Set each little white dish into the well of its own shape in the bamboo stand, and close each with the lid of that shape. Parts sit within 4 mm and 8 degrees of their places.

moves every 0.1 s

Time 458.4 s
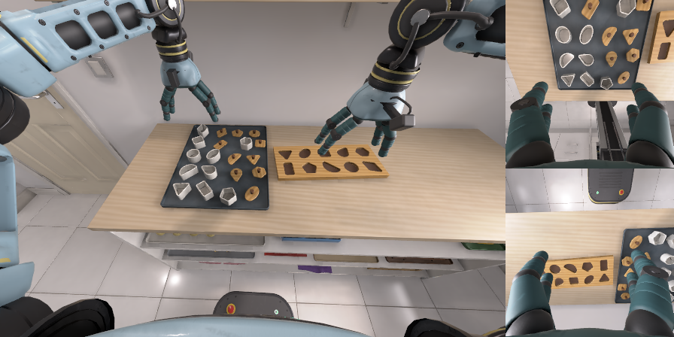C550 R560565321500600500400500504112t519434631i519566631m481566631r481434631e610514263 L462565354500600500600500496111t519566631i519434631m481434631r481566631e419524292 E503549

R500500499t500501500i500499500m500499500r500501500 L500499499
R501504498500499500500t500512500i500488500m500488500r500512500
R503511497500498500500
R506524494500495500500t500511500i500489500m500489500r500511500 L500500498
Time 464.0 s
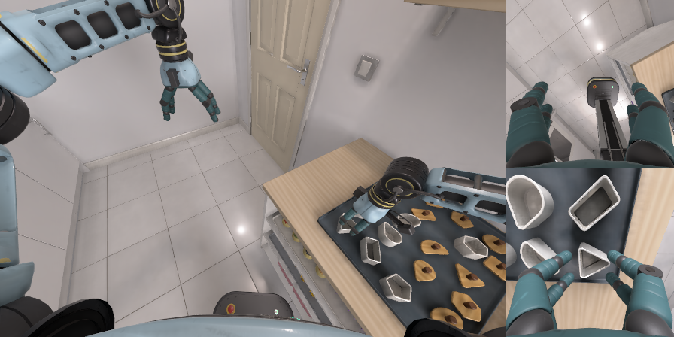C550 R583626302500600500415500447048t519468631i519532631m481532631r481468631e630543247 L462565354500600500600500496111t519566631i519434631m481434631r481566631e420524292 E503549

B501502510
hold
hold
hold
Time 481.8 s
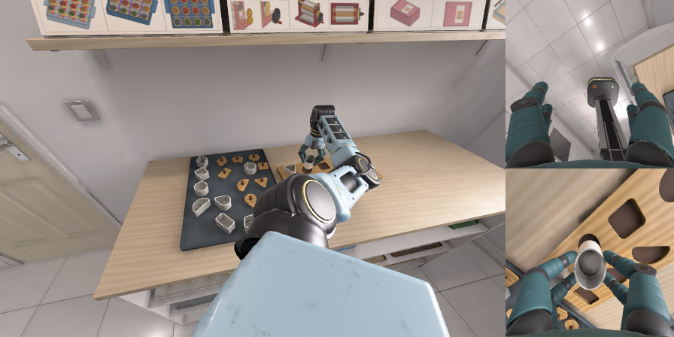C542 R571626403501600499590499457032t519476631i519524631m481525631r481475631e569580327 L373568224500600500533500594111t519566631i519434631m481434631r481566631e419527164 E430542

R501518502e493508503
R501514500
R501511498
R501510498
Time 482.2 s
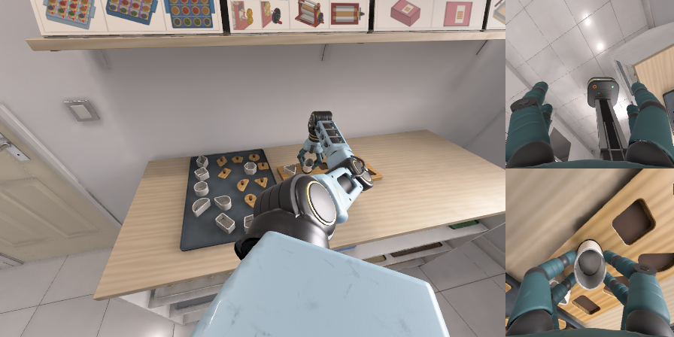C542 R571632403501600499590499457032t519476631i519524631m481525631r481475631e567582327 L373568224500600500533500594111t519566631i519434631m481434631r481566631e419527164 E430542

R501509499
R501508499
hold
hold
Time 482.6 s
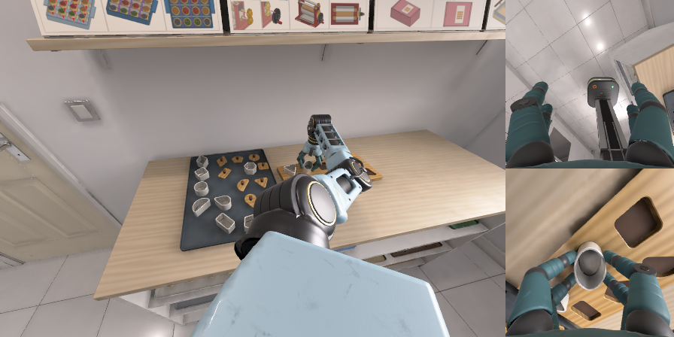C542 R571635404501600499590499457032t519476631i519525631m481525631r481475631e567583327 L373568224500600500533500594111t519566631i519434631m481434631r481566631e419527164 E430542

Rt500511497
hold
R500500499
hold
Rt500506498i500490497m500490497r500510497
Rt499500500i500499500m500499500r500499500
Rt500498500i500502500m500502500r500498500
Rt500496500i500504500m500504500r500496500
Rt500490500i500511500m500510500r500490500
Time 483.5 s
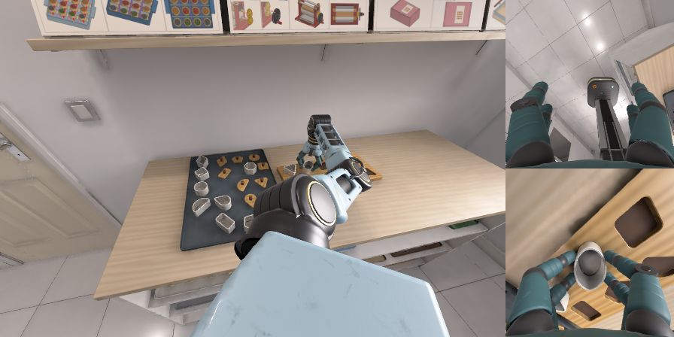C542 R571635404501600499590499457038t519474631i519527631m481528631r481473631e567583328 L373568224500600500533500594111t519566631i519434631m481434631r481566631e419527164 E430542

Rt500489501i500511500m500511500r500490500
Rt500493501i500507500m500507500r500493500
hold
hold
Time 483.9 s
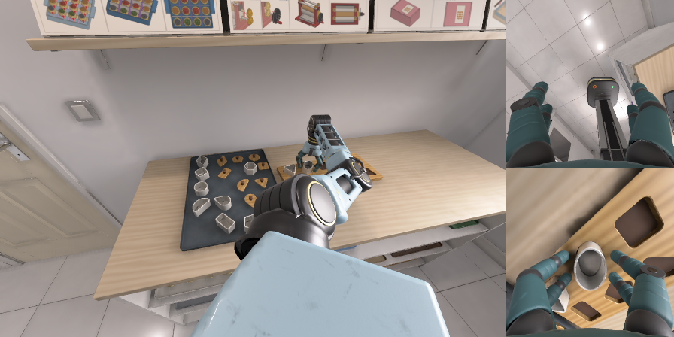C542 R571635404501600499590499457056t519464632i519536631m481536631r481464631e567583327 L373568224500600500533500594111t519566631i519434631m481434631r481566631e419527164 E430542

hold
R501495499
R501487499
R499479498
R495473498
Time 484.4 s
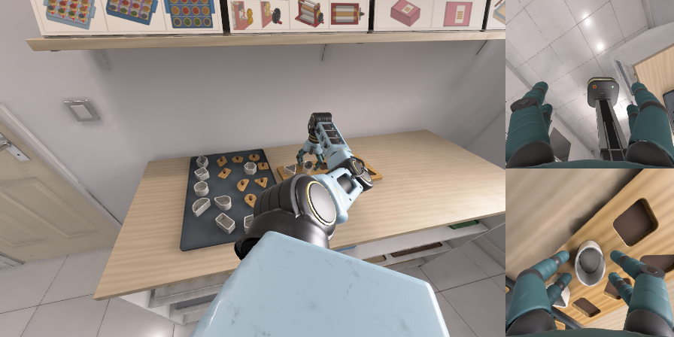C542 R571632403501600499590499457056t519464632i519536631m481536631r481464631e567582327 L373568224500600500533500594111t519566631i519434631m481434631r481566631e419527164 E430542

R482473497501501500500
R465478496502503499500
R449486494503504499500
R439493493503505499500e492513501
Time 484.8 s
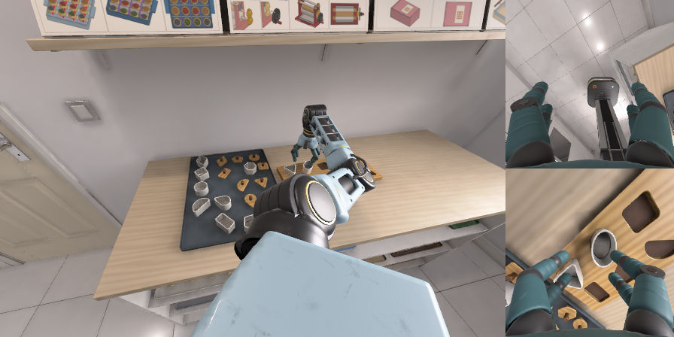C542 R561625403502600502589499455056t519464632i519536631m481536631r481464631e568582327 L373568224500600500533500594111t519566631i519434631m481434631r481566631e419527164 E430542

R434497492503505499500
R432498492503505499500
R431499492503505499500
R431499492503506499500
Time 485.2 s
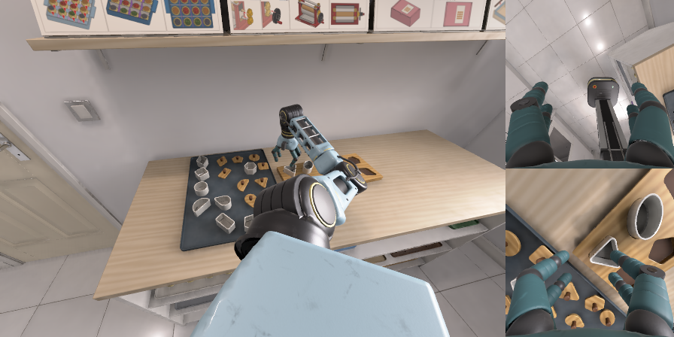C542 R539624400505600506586498449056t519464632i519536631m481536631r481464631e564586328 L373568224500600500533500594111t519566631i519434631m481434631r481566631e419527164 E430542

R431499492504506499500
R431499492504506499500
R431499492504505499500
R431499492503505499500
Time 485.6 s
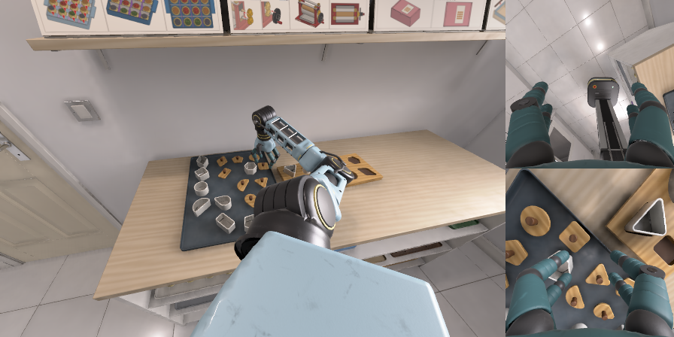C542 R515624398508599510582499443056t519464632i519536631m481536631r481464631e558585334 L373568224500600500533500594111t519566631i519434631m481434631r481566631e419527164 E430542

R431499492503505499500
R431499492504505499500
R432499492504505499500
R432498492504504499500
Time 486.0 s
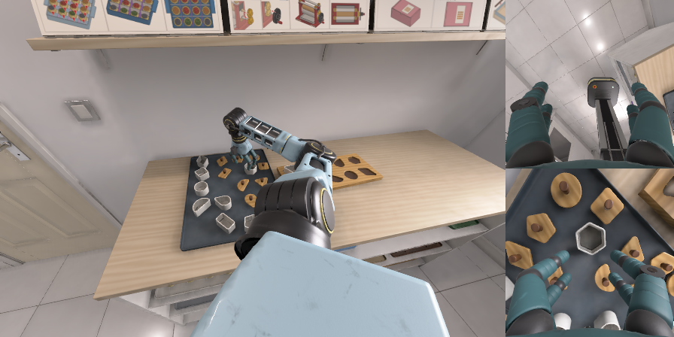C542 R492624396512598513579499439056t519464632i519536631m481536631r481464631e548578344 L373568224500600500533500594111t519566631i519434631m481434631r481566631e420527164 E430542

R439497494503505499500
R449497496503505499500e447401523
R458496499503507500500
R452499496503505500500
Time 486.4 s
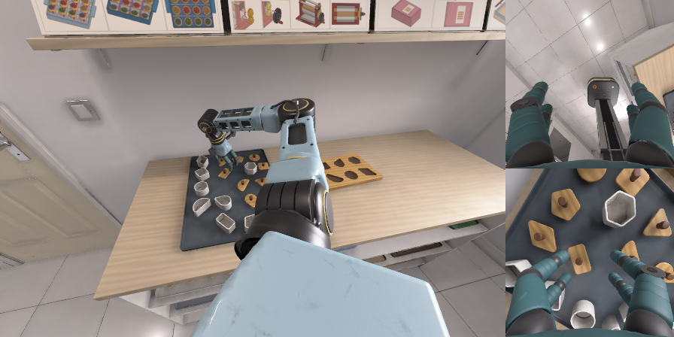C542 R474624394516597516576498435056t519464632i519536631m481536631r481464631e531549352 L373568224500600500533500594111t519566631i519434631m481434631r481566631e420527164 E430542

R440501493503505500500
R436504492503504500500
R437507492503504500500
R446509492502503500500
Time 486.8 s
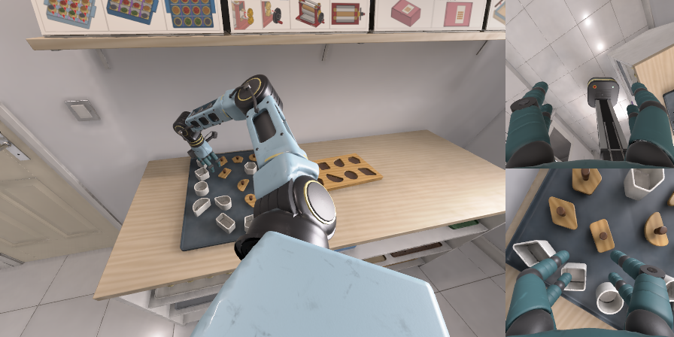C542 R454625393519596518572499430056t519464632i519536631m481536631r481464631e506540350 L373568224500600500533500594111t519566631i519434631m481434631r481566631e420527164 E430542

R461508494502503500500
R476506495
R489503497
hold
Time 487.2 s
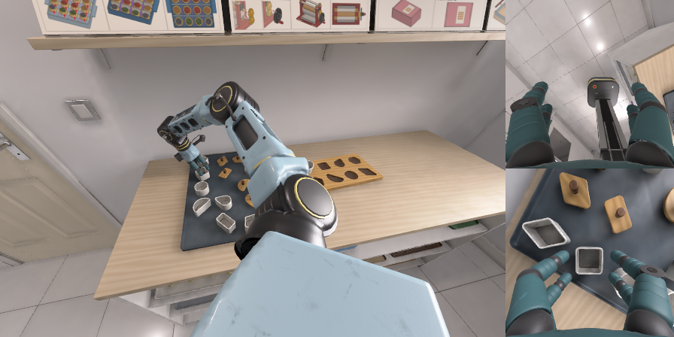C542 R444627391521596519570499428056t519464632i519536631m481536631r481464631e494542347 L373568224500600500533500594111t519566631i519434631m481434631r481566631e420526164 E430542

hold
hold
R502505500500501500500t500497500i500503500m500503500r500497500e491500496
R504512501500502500500e484498492
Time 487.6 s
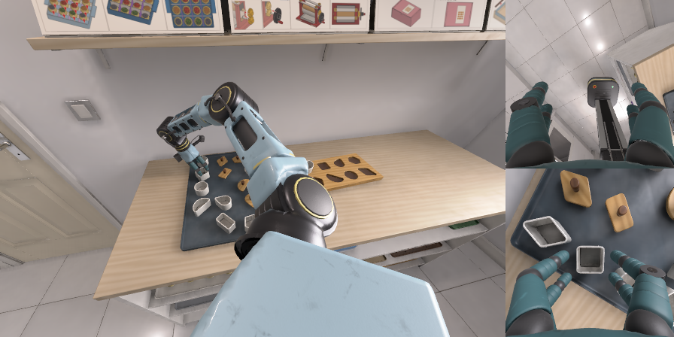C542 R443628391520596519570500428057t519463632i519537631m481537631r481464631e493542346 L373568224500600500533500594111t519566631i519434631m481434631r481566631e420527164 E430542

R504519500m500502500e471494484
R503520499e460492475
R502513500e467493477
Re479497485
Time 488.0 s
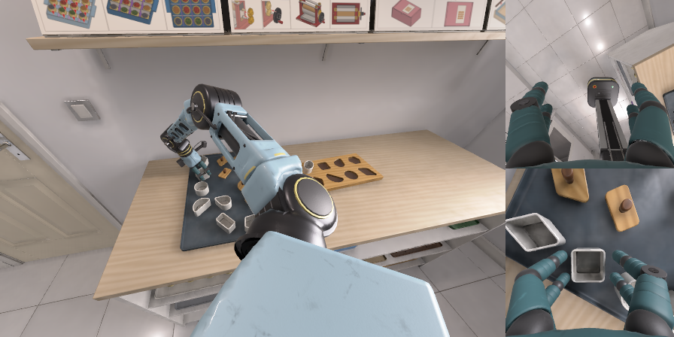C542 R444635391521596519569499427062t519461632i519539631m481539631r481461631e483540340 L373568224500600500533500594111t519566631i519434631m481434631r481566631e420526164 E430542

hold
hold
hold
hold
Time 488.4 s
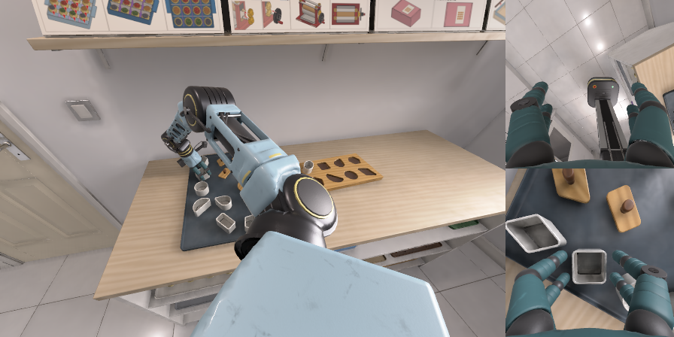C542 R444635392520596519569500427062t519461632i519539631m481539631r481461631e481539339 L373568224500600500533500594111t519566631i519434631m481434631r481566631e420527164 E430542

hold
hold
R501500498
R502500498500500501500
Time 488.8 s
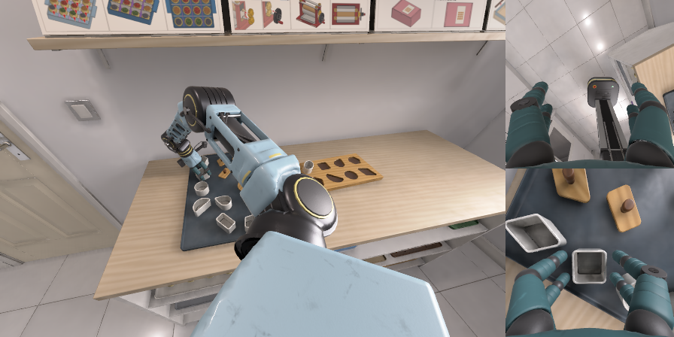C542 R444635392520596519569500427062t519461632i519539631m481539631r481461631e481539339 L373568224500600500533500594111t519566631i519434631m481434631r481566631e420527164 E430542

hold
hold
R501499499
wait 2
R501500499
hold
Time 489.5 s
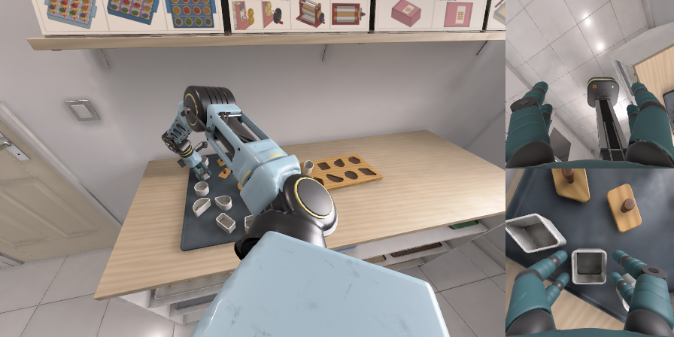C542 R444636392519596519569500427062t519461632i519539631m481539631r481461631e482539339 L373568224500600500533500594111t519566631i519434631m481434631r481566631e420527164 E430542

R501500499501500500500
hold
hold
R501499498
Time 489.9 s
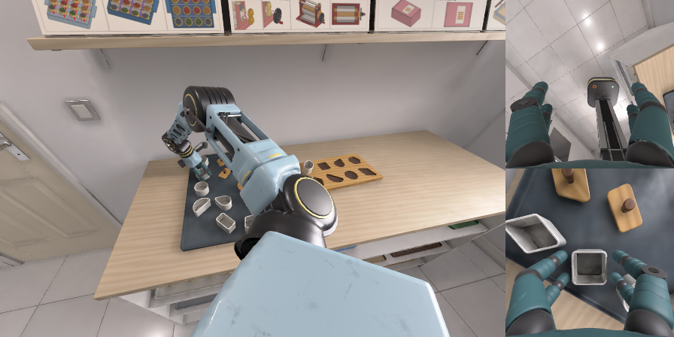C542 R444636392520596520569501427062t519461632i519539631m481539631r481461631e481539339 L373568224500600500533500594111t519566631i519434631m481434631r481566631e420527164 E430542

hold
hold
Rt500511500i500488500m500488500r500512500
hold
R501499499t500511500i500489500m500489500r500511500
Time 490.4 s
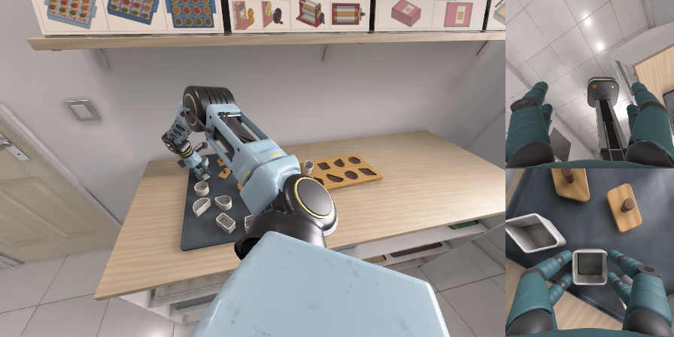C542 R444636391520596520569501427047t519469632i519532632m481531631r481468631e481539339 L373568224500600500533500594111t519566631i519434631m481434631r481566631e420527164 E430542

Rt500504499i500494499m500494499r500506499
Rt500508498i500486497m500486497r500514497
Rt500513496i500478494m500478494r500521494
R501494499i500479494m500479494
R501486499e506495502
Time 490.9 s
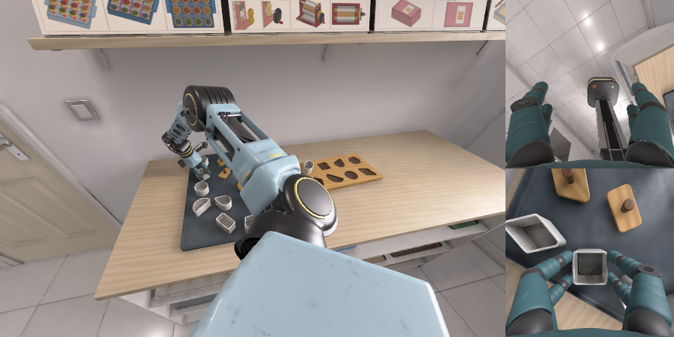C542 R445635392520596520569501427044t519470631i519531631m481530631r481470631e482539339 L373568224500600500533500594111t519566631i519434631m481434631r481566631e420526164 E430542

R503476499e513489505
R506468499500501500500e520485507
R518467500500502500500e531483512
R536472503500504500500e544483516
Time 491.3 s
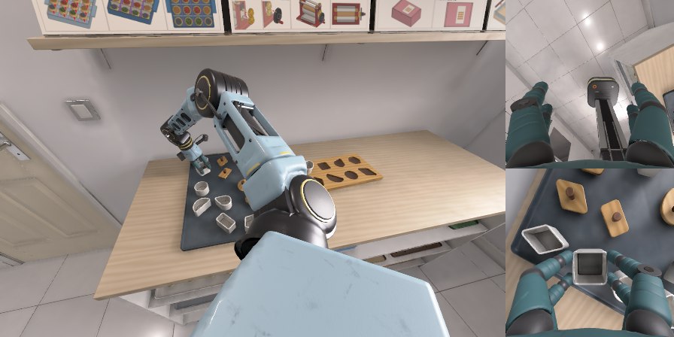C542 R448625392520596520568501426044t519470631i519531631m481530631r481470631e488533341 L373568224500600500533500594111t519566631i519434631m481434631r481566631e420526164 E430542

R552480505500505500500e552483516
R563489505499506500500
R568495505499506499500
R571499505499507499500
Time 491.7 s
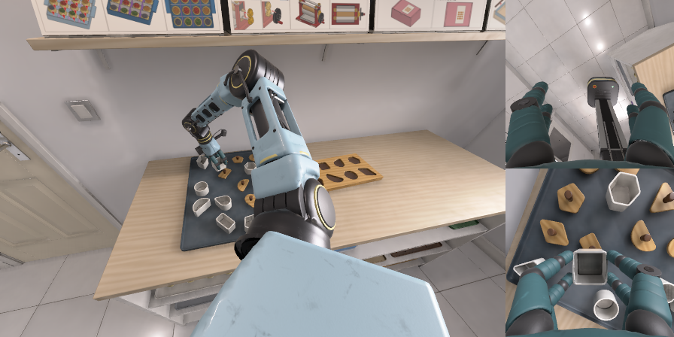C542 R468622394520596518563501422044t519470631i519531631m481530631r481470631e507527346 L373568224500600500533500594111t519566631i519434631m481434631r481566631e420527164 E430542

R571500505500507499500
R571500504500507499500
R572500504500507499500
R572500505499507499500
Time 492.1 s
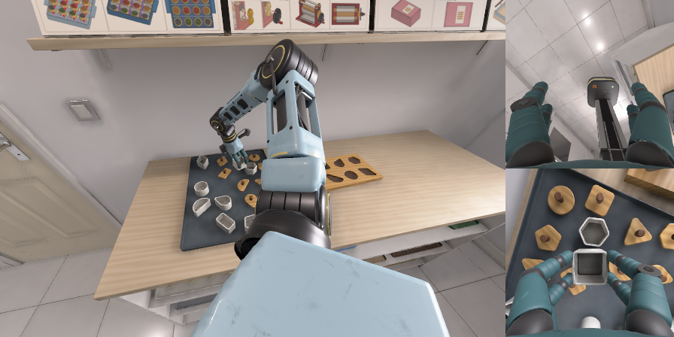C542 R492622397521596516557502418044t519470631i519531631m481530631r481470631e523523345 L373568224500600500533500594111t519566631i519434631m481434631r481566631e420527164 E430542

R573500506499507499500
R573499506500507499500
R573499506500507498500
R573498506500507498500
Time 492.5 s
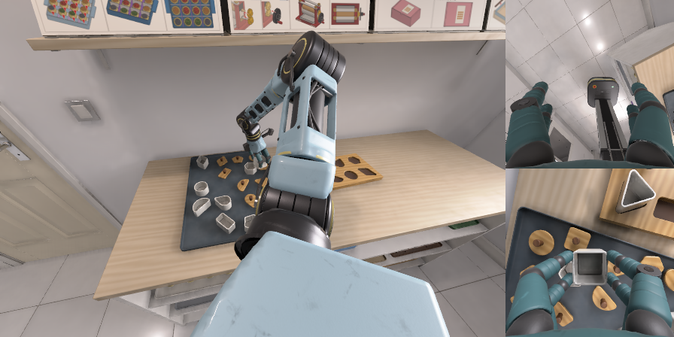C542 R515623399523596514550501413044t519470631i519531631m481530631r481470631e533520342 L373568224500600500533500594111t519566631i519434631m481434631r481566631e420527164 E430542

R573498507500507499500
R573498507500507499500
R572499506500507499500
R572499506500507499500e514503496
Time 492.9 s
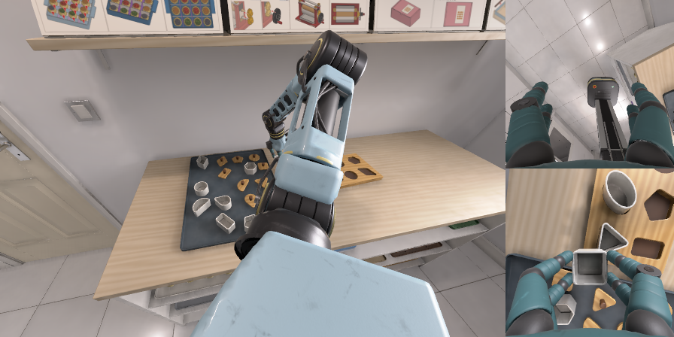C542 R539623402524596511543500410044t519470631i519531631m481530631r481470631e541520339 L373568224500600500533500594111t519566631i519434631m481434631r481566631e419527164 E430542

R572498506501507499500
R572498507501507499500
R572498506501507499500
R572499506500507499500
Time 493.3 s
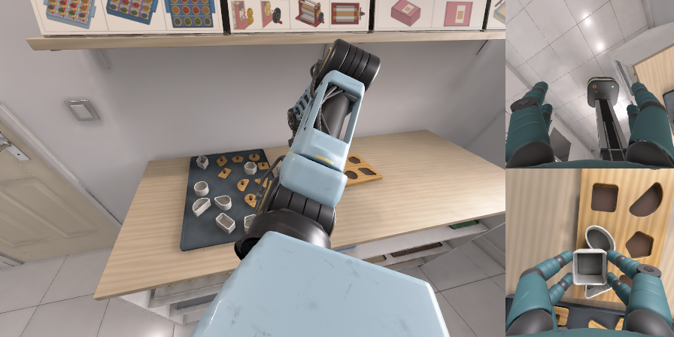C542 R560622404524596510536500407044t519470631i519531631m481530631r481470631e547522338 L373568224500600500533500594111t519566631i519434631m481434631r481566631e420527164 E430542

R569499506500506499500
R564500506500506499500
R553501504501505499500
R538501503
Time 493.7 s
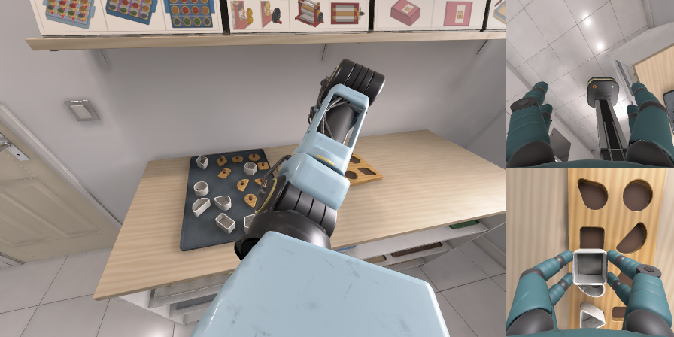C542 R583623407525597508529500404044t519470631i519531631m481530631r481470631e553529339 L373568224500600500533500594111t519566631i519434631m481434631r481566631e419527164 E430542

R523501501501502499500
R512500500
hold
R502499499
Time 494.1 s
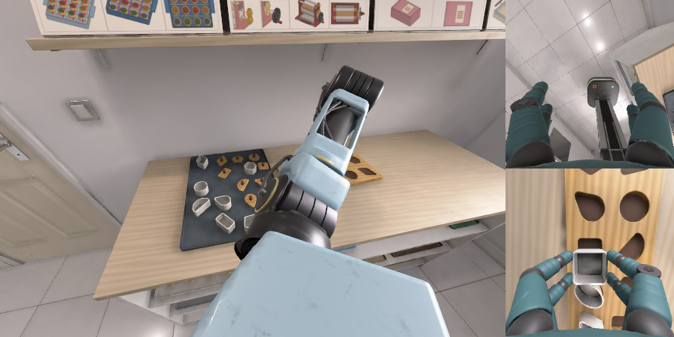C542 R588623407526596508528500404044t519470631i519531631m481530631r481470631e554532339 L373568223500600500533500594111t519566631i519434631m481434631r481566631e419527164 E430542

hold
hold
R507504501
R513508503
R514514503
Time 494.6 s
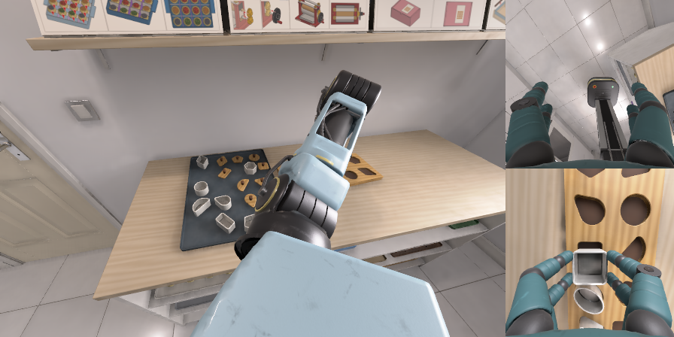C542 R590625408526596508528500404044t519470631i519531631m481530631r481470631e555534340 L373568224500600500533500594111t519566631i519434631m481434631r481566631e419527164 E430542

R512516502
R507515501500500500500
R504512500
R501510499
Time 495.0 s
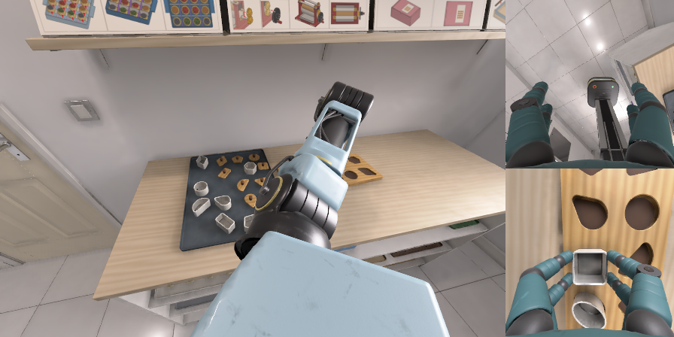C542 R593631409526596507528500404044t519470631i519531631m481530631r481470631e555540342 L373568223500600500533500594111t519566631i519434631m481434631r481566631e419527164 E430542

R501510498
R500509499
R501507499
R501506499
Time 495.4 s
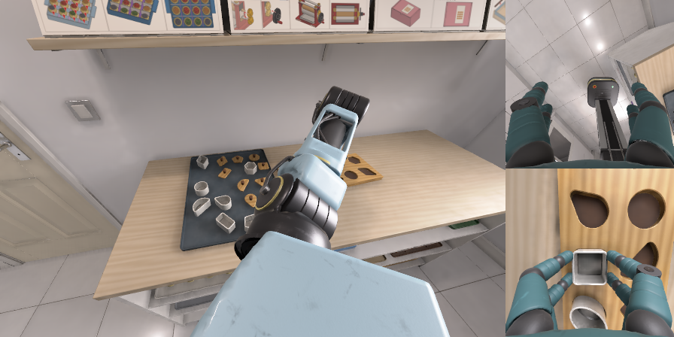C542 R593634409526596507528500404044t519470631i519530631m481530631r481470631e555542343 L373568224500600500533500594111t519566631i519434631m481434631r481566631e420527164 E430542

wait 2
Rt500511498
R501500499
hold
Rt500506499i500490498m500490498r500510498
Rt500501500i500501500m500501500r500501500
Rt500498500i500502500m500502500r500498500
Rt500496500i500504500m500504500r500496500
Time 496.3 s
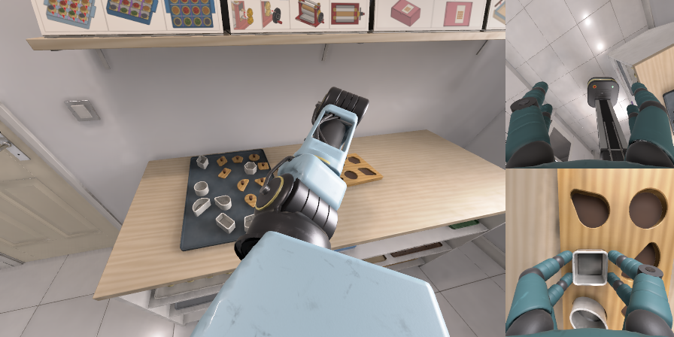C542 R593634409526596508528500404048t519469631i519533631m481532631r481468631e554543343 L373568224500600500533500594111t519566631i519434631m481434631r481566631e419527164 E430542

Rt500493500i500506500m500506500r500493500
Rt500493500i500506500m500506500r500493500
Rt500496500i500504500m500504500r500496500
Ri500501500
hold
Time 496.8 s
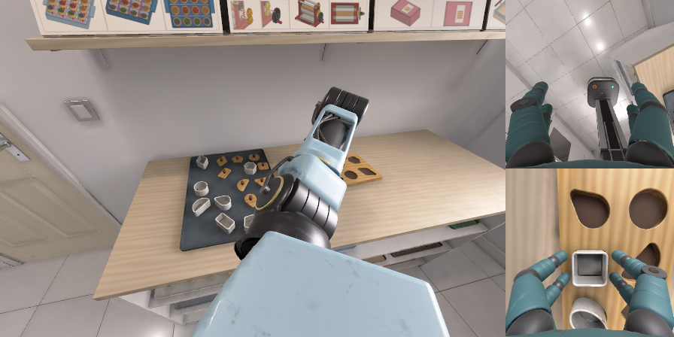C542 R593634409526596508528500404060t519462631i519538631m481538631r481462631e554543343 L373568224500600500533500594111t519566631i519434631m481434631r481566631e419527164 E430542

Re505502497
hold
R501495499e509501494
R501487498
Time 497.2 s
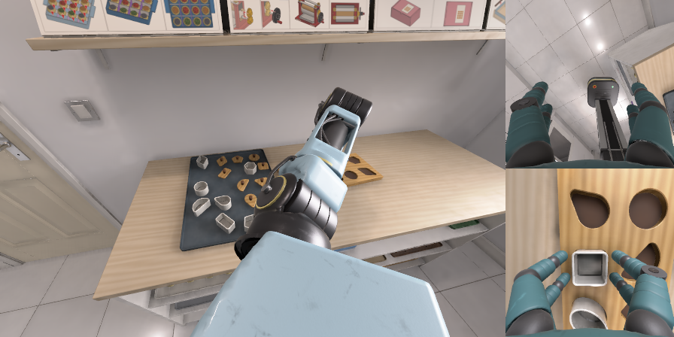C542 R593634409526596508528500404060t519462631i519538631m481538631r481462631e556543342 L373568224500600500533500594111t519566631i519434631m481434631r481566631e419527164 E430542

R495479499500501501500
R486474499499504502500
R470477500499508504500
R451484501499513505500
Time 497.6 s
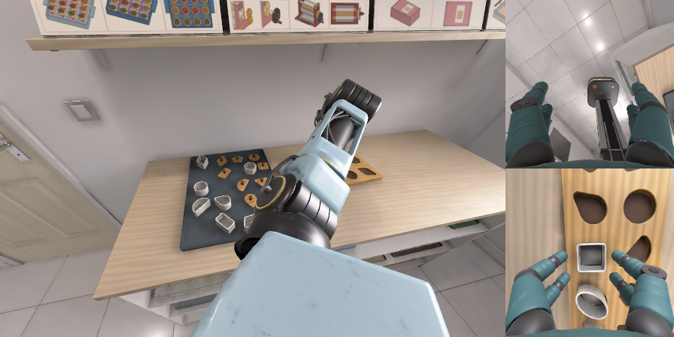C542 R588627409524597506524500403060t519462631i519538631m481538631r481462631e557538340 L373568224500600500533500594111t519566631i519434631m481434631r481566631e419527164 E430542

R438491502499516507500
R431496502499519508500
R429499502499519508500
R428500501499520508500
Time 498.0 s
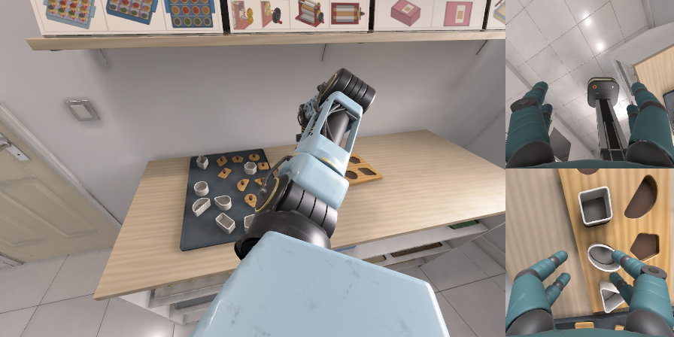C542 R566624410518598501504500400060t519462631i519538631m481538631r481462631e552534342 L373568224500600500533500594111t519566631i519434631m481434631r481566631e419527164 E430542

R427500501500519509500
R427499501501520509500
R428499501501520509500
R428500501502520508500
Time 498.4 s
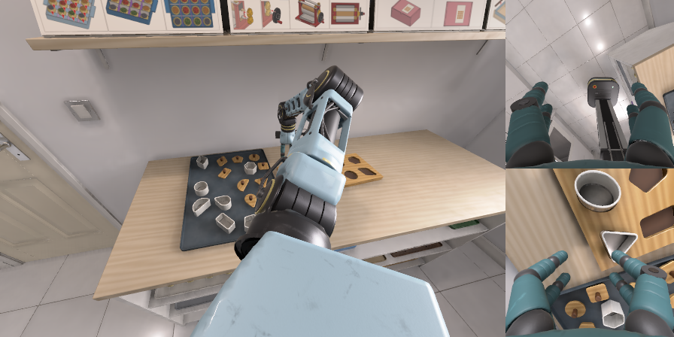C542 R542624411509600499481500402060t519462631i519538631m481538631r481462631e547534344 L373568224500600500533500594111t519566631i519434631m481434631r481566631e419527164 E430542

R428500501502519508500
R428500501502519508500e489512508
R428500501503519508500e489515509
R428499501504520508500e489517509
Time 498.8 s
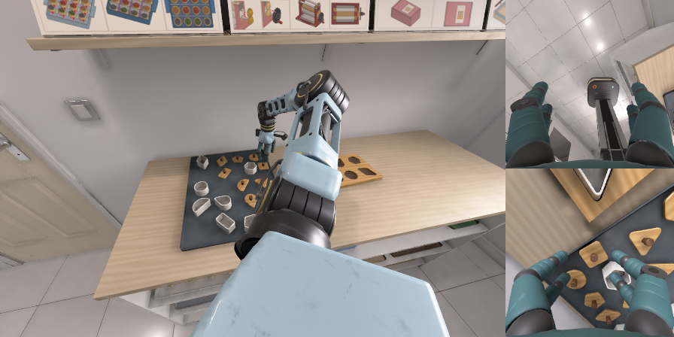C542 R517625412501600500460500409060t519462631i519538631m481538631r481462631e543537347 L373568224500600500533500594111t519566631i519434631m481434631r481566631e420527164 E430542

R428499501504520508500
R428499501504519508500
R427500500504519508500
R428500501505519507500
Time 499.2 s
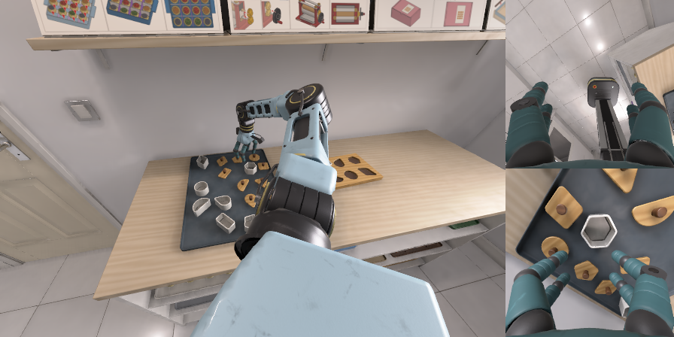C542 R492625412494600505440500420060t519462631i519538631m481538631r481462631e538546350 L373568224500600500533500594111t519566631i519434631m481434631r481566631e420527164 E430542

R430500502506520507500e479578506
R433500503506521507500e465578502
R428500502507521506500
R424501500507520505500
